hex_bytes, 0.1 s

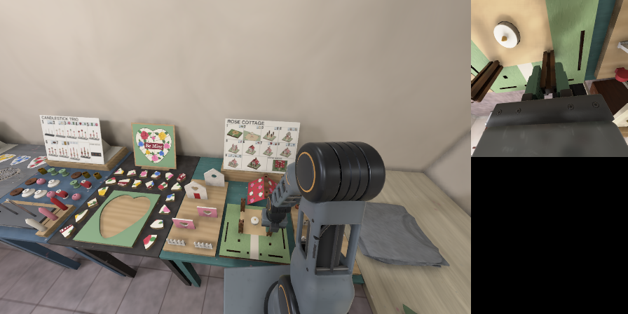R 155 685 315, 0 100 0, 99 0 -11, 22. Base. Camera 766, 0 66 75, 100 0 0

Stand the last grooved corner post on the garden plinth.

800800800800800800A1B800800800
